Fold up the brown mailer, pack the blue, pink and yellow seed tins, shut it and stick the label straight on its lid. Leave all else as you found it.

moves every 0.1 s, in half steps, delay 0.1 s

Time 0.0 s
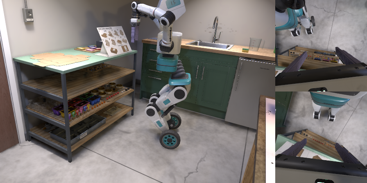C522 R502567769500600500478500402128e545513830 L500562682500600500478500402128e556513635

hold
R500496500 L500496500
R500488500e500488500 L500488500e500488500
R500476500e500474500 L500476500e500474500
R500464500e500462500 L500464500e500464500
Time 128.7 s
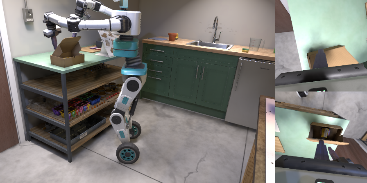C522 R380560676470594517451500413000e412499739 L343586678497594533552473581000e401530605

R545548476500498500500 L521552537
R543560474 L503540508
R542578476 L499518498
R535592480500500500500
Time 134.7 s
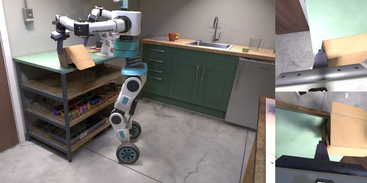C522 R389586699470595502455488411000e414511770 L358586644482595525552488584000e421531567

R453510524483498475500e514524537 L457510530487500473500
R454512522491500489500e505512514 L461512528493500488500
R473508513 L478508517
L492504509
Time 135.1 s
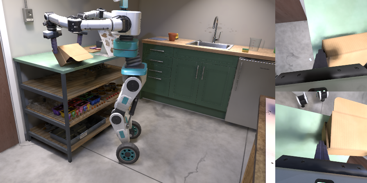C522 R379588704487599492453487413000e417516778 L350588649499599516549486586000e407529588

R499500498
hold
R496502498 L496502505
R480510507 L481510515
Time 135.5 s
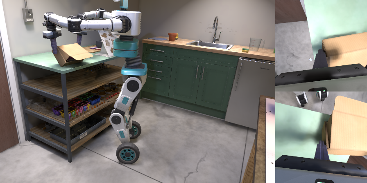C522 R379588704486599492453486413000e417516779 L349588649499599516549487586000e406529589

R463520518 L463520524
R456530521 L458530527
R459534522 L461534528
R465536517 L465536524
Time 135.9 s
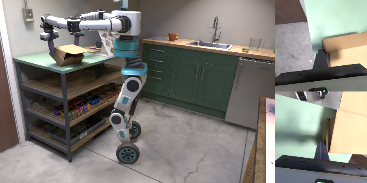C522 R371593708486599492453486413000e417519779 L342593653499599516549487586000e403530597

R470538513 L470536520
R474538509 L476536518
R479536509 L479536516
R485534507 L484534515
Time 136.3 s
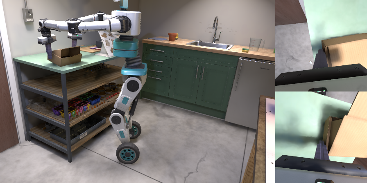C522 R365601712486599492453486413000e416523779 L336601656499599516549487586000e401533606

R491528502 L490528510501502502500
R510516490502500506500 L509516498504502505500
R528502484503500508500 L527502487505500506500
R528496494 L520496480
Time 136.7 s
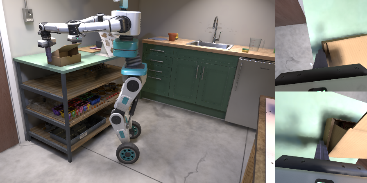C522 R365606711484598493454486412000e416526778 L335606657497599517550487586000e401536608

R519496508 L501496482
R510500513 L494500489
hold
hold
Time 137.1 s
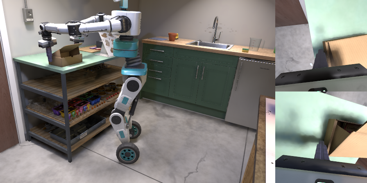C522 R369605713483598493454486412000e417525781 L337605654496598518550486585000e402536601

L499500498
hold
R504498499 L503494498503502500500
R524480495 L525464476515504496500
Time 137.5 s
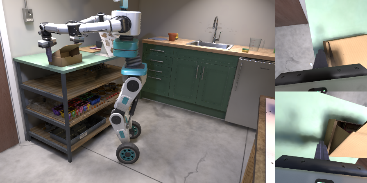C522 R369605712483598493454486412000e417525781 L337605654496598518550486585000e402536601

R544458489 L547432456529504488500
R553448484501502502500 L560426459537506482500
R555450486 L563444477537508479500
R552456485 L556482500527506482500
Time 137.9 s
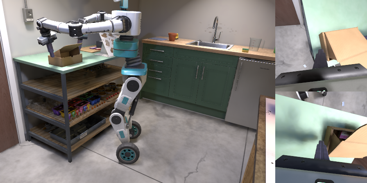C522 R378596710482598494453486413000e419521783 L347592646505592538551465578000e408535587

R552460485500500500500e504470499 L543512517514502489500
R553462484 L525516516506500495500
R551462481501500502500
R549466475
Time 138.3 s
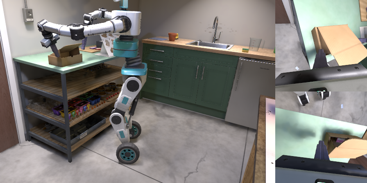C522 R390587707481598494453485413000e420515784 L354593649512587547550454573000e412539581

R546468468504500502500
R545468463502500503500
R544468459504500502500
R537470434516502498500
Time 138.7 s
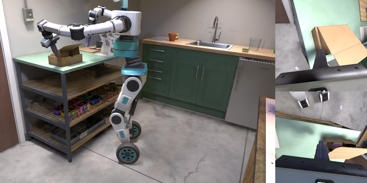C522 R400580700478598496453486413000e418510779 L354593648512587547550454573000e412539581

R523474405528504494500
R490488392526504501500e470468332
R458500396516502511500e487486361 L499504498
R431512409508500517500e496502387 L500516503
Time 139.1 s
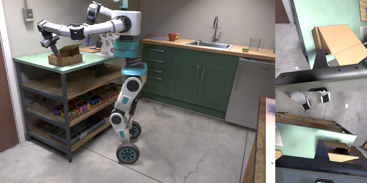C522 R401576680479597513451501413000e411502750 L354593648512587547550454573000e412539581

R419518424505500516500 L501528502
R443514455503498510500 L502522499
R478504484
R493502500
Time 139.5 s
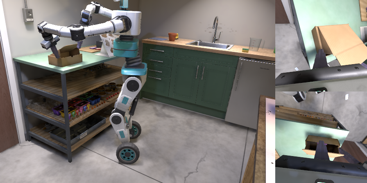C522 R390578666471594517451501413000e411503729 L354595649512587548550453573000e412540581

hold
hold
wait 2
R496502501
hold
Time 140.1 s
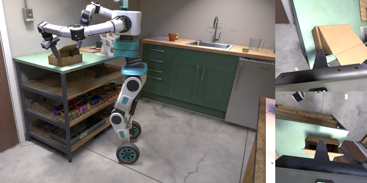C522 R389578667470594516452500413000e411503730 L354595649512587548550453573000e412540581

R497500500
hold
hold
R482494506
R467484516
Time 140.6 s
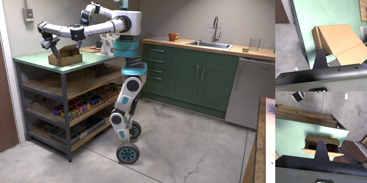C522 R389579667470594516452500413000e411503730 L354595649512587548550453573000e412540581

R459462522500502500500
R455442524
R446432529
R438434535501500502500
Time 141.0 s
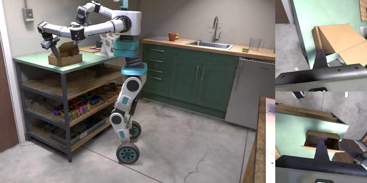C522 R381571671470594517451500413000e412501734 L354595649512587548550453573000e412540581

R429440539506500511500
R423448544511500517500
R421458545508500514500
R421468545
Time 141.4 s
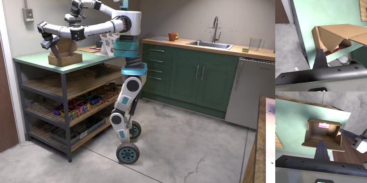C522 R366557679464591520451500413000e413496737 L354595649512587548550453573000e412540581

R418480545
R418490545501500502500
R418500545
R418510545
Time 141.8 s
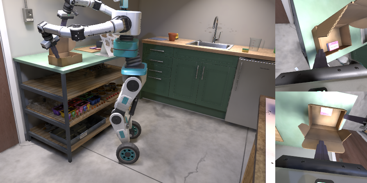C522 R349552689462590521451500413000e413497739 L354595649512587548550453573000e412540581

R422520542
R435522537500500500500
R486504505496500495500
R544484472493500488500
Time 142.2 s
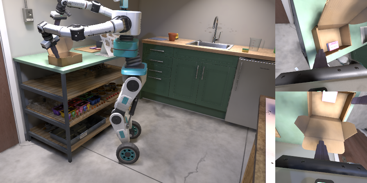C522 R333555698463590521451500413000e411502736 L354595649512587548550453573000e412540581

R588476448489500483500
R607492436486500478540 L499510498
R594536438484500472540 L499488498
R573580444483500468540 L500462493497502502515
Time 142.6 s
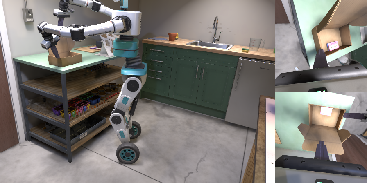C522 R349552688474595514451499413000e412499738 L354595649512587548550453573000e412540581

R562608450485500471540 L504444472493500510500
R559614452487500477540 L511446449487496515530
R549616462492500486540 L514450436486496518500
R535608476495500494538 L514456439488496517500
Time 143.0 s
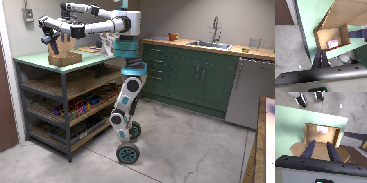C522 R363573677493600504451500413062e409510738 L355586643506590543552461576014e415535575

R518568491498500497500 L509474463492498509500
R506522498 L503490488
R500502500
L498502501500500500500
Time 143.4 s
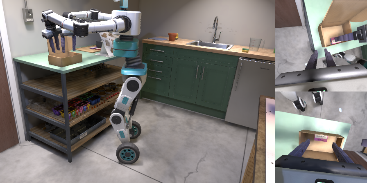C522 R368588674497600502451500413100e407518738 L357579634498593537553470579030e420531568

hold
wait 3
R501498502
hold
hold
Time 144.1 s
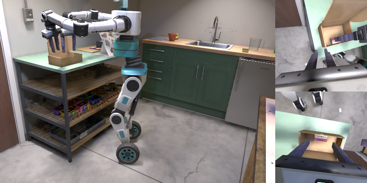C522 R368588674497600502451500413100e407518739 L357580634498593537553470579030e420531569

hold
R502542499
R504580499
R504594499 L500500500
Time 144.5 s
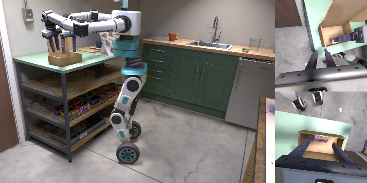C522 R369594674497600502451500413100e407519739 L357580634498593537553470579030e420531569

R502582499
R500564500
R500544500
R500526500
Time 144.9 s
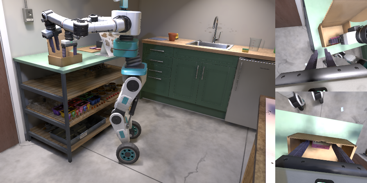C522 R369610674497600502451500413100e407529738 L357580634498593537553470579030e420531569

R500514500500500500460
R500506500500500500460
R500502500500498500460
hold
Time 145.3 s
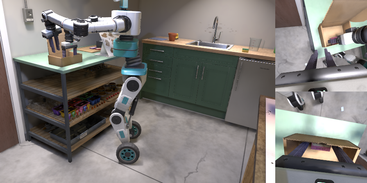C522 R369612674497600502451500413090e407531737 L357580634498593537553470579030e420531569

R500498500500500500460
R500498500500500500490
R498498501500500500490
R497496502500500500490
R494494505
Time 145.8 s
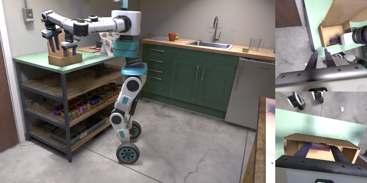C522 R369612674497600502452500412079e407531738 L357580634498593537553470579030e420531569

R477494513
R460496520
R454498522
R457502520
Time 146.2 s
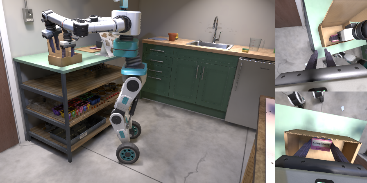C522 R364611677497600502452500412079e407531737 L357580634498593537553470579030e420531569

R474504512
R489506506498500501519
hold
R500502500
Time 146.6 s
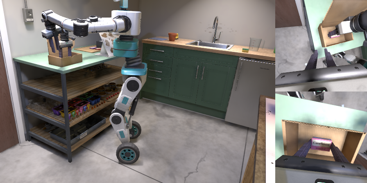C522 R358612680497600501452500412079e407532736 L357580634498593537553470579030e420531569

hold
hold
hold
R500494500
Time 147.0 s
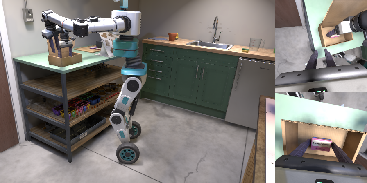C522 R358612680497600501452499412098e407532736 L357580634498593537553470579030e420531569

R500458500
R500416500
R503388498
R511386494503500500500
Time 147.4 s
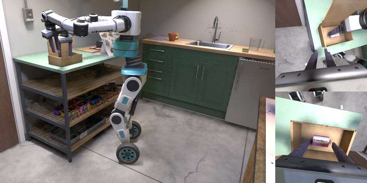C522 R358600680497600501452499412098e407527737 L357580634498593537553470579030e420531569

R529412485505500504500
R548444474506500508500
R555458470507500512500e506456498
R556460467507500512500
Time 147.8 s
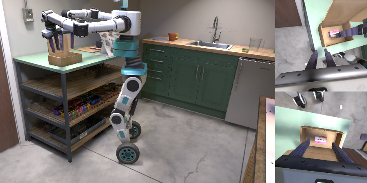C522 R366583676492600504452500412098e408516738 L357580634498593537553470579030e420531569

R566468462506500508500
R570476459505500506500
R546488475
hold
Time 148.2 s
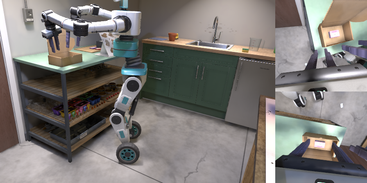C522 R379576668484598509452500412098e409508735 L357580634498593537553470579030e420531569

hold
hold
B500500501
B497500506
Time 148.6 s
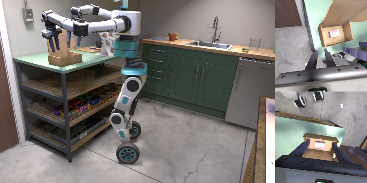C522 R380576668485598509452500412098e410507735 L357580634498593537553470579030e420531569

R500500500 B492500516
B487500527
R503498498 L503498498 B482499538
B477499548
